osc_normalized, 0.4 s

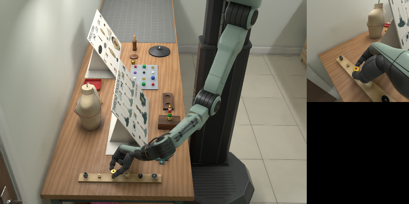R 499 -545 51, 30 -57 -77, -89 -46 0, 7, tips 20 38 148, 21 76 150, 9 53 80, -14 50 71. Base. Camera 1485 -431 1163, -79 3 -61, 3 100 2

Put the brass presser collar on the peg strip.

[0.011, -0.016, -0.077, 0.000, 0.000, 0.000, 1.00, 0.002, 0.000, -0.002, 0.000, -0.006, -0.001, 0.000, 0.006, -0.013, 0.000, 0.007, -0.016, 0.000, 0.000, 0.000]
